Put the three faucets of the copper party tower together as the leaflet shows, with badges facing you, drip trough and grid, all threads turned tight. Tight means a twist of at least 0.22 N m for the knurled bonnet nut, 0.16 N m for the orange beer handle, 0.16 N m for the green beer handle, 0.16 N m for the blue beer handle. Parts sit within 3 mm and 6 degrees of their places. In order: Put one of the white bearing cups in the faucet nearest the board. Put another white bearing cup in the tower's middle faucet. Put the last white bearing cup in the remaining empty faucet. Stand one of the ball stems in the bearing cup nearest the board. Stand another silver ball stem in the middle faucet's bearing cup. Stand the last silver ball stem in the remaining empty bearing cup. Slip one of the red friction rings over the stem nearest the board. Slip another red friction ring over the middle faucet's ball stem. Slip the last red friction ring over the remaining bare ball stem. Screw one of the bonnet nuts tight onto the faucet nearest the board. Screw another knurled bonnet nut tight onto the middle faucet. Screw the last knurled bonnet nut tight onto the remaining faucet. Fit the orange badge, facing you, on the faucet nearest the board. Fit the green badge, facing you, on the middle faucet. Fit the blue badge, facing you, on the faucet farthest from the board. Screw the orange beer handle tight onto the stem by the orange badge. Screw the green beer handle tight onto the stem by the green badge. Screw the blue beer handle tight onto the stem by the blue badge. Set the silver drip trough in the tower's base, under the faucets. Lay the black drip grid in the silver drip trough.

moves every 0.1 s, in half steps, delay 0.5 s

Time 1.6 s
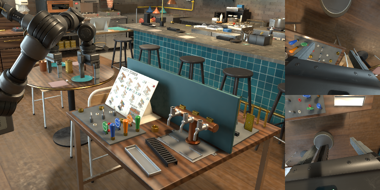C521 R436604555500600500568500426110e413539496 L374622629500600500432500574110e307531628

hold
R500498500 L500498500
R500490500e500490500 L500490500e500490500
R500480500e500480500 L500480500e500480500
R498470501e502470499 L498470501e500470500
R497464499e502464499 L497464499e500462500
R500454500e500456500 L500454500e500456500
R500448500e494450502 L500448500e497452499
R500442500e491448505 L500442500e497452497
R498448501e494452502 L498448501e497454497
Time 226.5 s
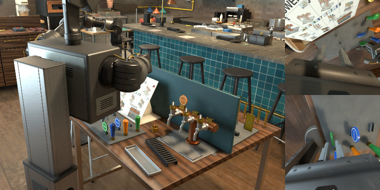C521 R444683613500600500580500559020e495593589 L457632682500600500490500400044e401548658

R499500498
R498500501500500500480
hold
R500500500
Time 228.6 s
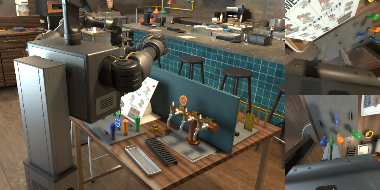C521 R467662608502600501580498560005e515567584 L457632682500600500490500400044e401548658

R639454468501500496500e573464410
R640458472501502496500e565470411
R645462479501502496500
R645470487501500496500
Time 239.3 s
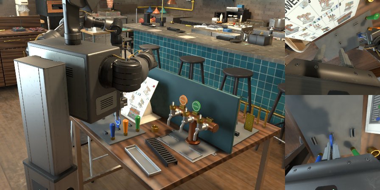C521 R462686626500600500580500560005e500588589 L457632682500600500490500400044e402548659

R624432448499500496500
R621432451499502496500
R621434451501502496500e583432426
R621434451e573416416
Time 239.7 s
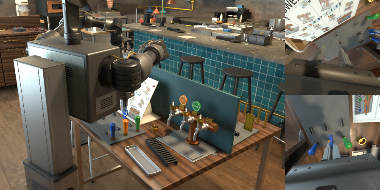C521 R475669620501600500580499560005e514575585 L456632682500600500490500400044e401548659

R621432451499500496500e566422413
R623432451499500496500e564440409
R625436450e561454406
R623442451501500496500e555462406
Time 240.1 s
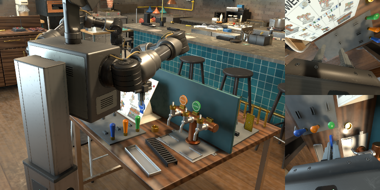C521 R497657612503600501580497560005e535564573 L457632682500600500490500400044e402547659

R626450449e549470408
R630460448501500496500e544478410
R634472447e539490415
R634480447501500496500e535498421
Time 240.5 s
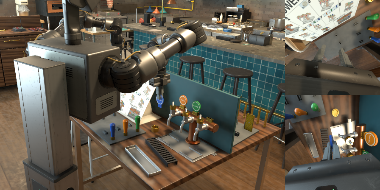C521 R524642601505600501580495560005e549549556 L457632682500600500490500400044e401548659

R631488445501502496500e529502429
R625498450501502496500
R607516456501500496500
R582536468
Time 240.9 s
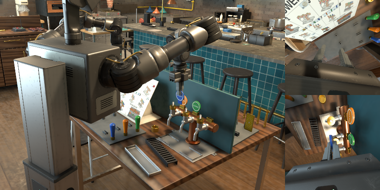C521 R550633591507600502580493560005e560543537 L457632682500600500490500400044e401548659

R549552482499500496500
R523554492
R504544499
R500530500
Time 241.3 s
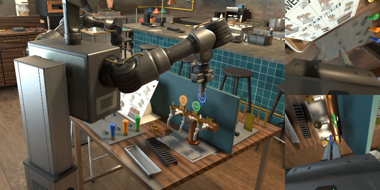C521 R576631580509600502580492559005e566543522 L457632682500600500490500400044e401548659

R498516501
R500510500
hold
R500502500
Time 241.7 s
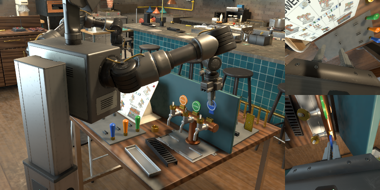C521 R585641576511599501580491559005e570550519 L457632682500600500490500400044e401548659

hold
R497500499
hold
hold
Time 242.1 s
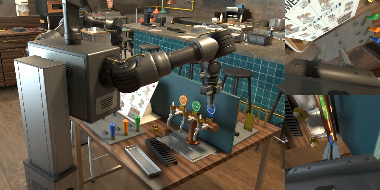C521 R585644576511599501580490559005e570552519 L457632682500600500490500400044e401548659

R500500500
R501502502
R499506503
R499510503
R500510500
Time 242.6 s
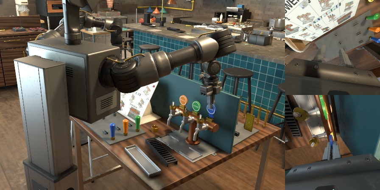C521 R585645576511599502580490559005e570553519 L457632682500600500490500400044e402548659

R497508499
R494504500
R490502501
R488502502
R492504501
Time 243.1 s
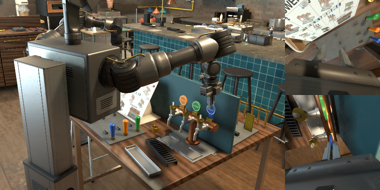C521 R585645577511599502580490559005e570553520 L457632682500600500490500400044e402548659

R496506499
R497508499
hold
hold
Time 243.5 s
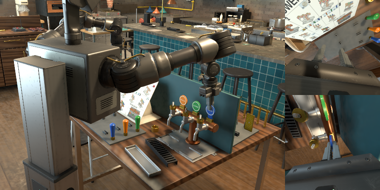C521 R584647577511599502580490559005e571554520 L457632681500600500490500400044e402548659

hold
R500502500499500509500
R506502500497500516500
R508506499497500518500
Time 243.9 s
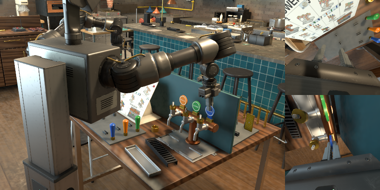C521 R583648577512599502580489559005e571554520 L457632682500600500490500400044e402548659

R508508499499500515500
R506510500499500509500
R503508501
R500506500
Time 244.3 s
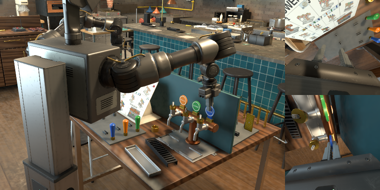C521 R584648577510599502580491559005e571555520 L457632682500600500490500400044e401548659

hold
hold
hold
R500502500500500500515
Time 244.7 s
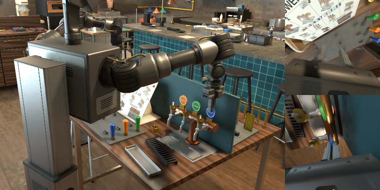C521 R585650577500600500581500559005e571557522 L457632682500600500490500400044e401548659

hold
hold
hold
hold
hold
